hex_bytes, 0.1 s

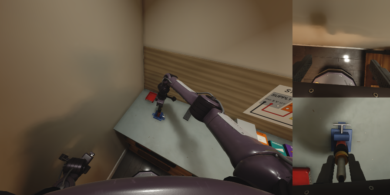R 116 667 484, 0 100 0, -35 0 -94, 26. L -366 710 93, -31 93 17, 48 0 88, 110. Base. Camera 821, 0 75 66, 100 0 0

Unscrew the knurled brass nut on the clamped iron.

8008008007FF800863A2E800800800800800800000800800800
